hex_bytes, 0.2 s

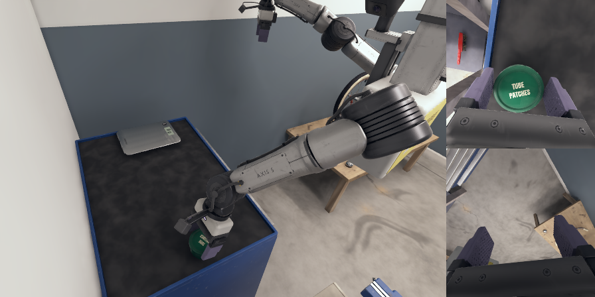R 192 289 1171, -1 100 0, 3 0 100, 94. L -14 586 353, -32 93 -20, -53 0 85, 77. Base. Camera 631, 5 62 78, 100 -7 0

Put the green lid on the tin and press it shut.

800800800800800800000800800800800800800000800800800
